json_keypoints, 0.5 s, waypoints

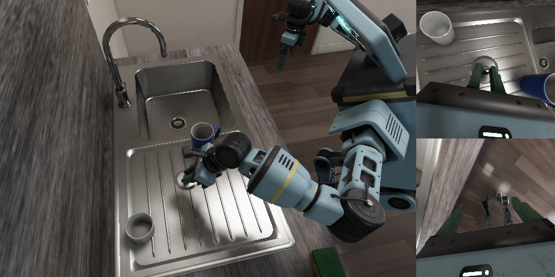R 430 46 1072, 0 0 -100, 0 -100 0, 110. L 477 648 1008, 57 22 -80, 37 -93 1, 19. Camera 198 963 1714, 34 -52 -78, -84 -54 0
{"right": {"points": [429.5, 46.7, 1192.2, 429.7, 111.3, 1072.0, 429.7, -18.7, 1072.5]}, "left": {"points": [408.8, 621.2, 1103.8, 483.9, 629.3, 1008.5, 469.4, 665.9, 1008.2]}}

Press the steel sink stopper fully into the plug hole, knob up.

{"right": {"points": [429.8, 46.3, 1192.0, 430.0, 111.3, 1072.0, 429.9, -18.7, 1072.0]}, "left": {"points": [411.5, 624.8, 1094.6, 482.7, 643.1, 999.3, 475.2, 661.7, 999.3]}}
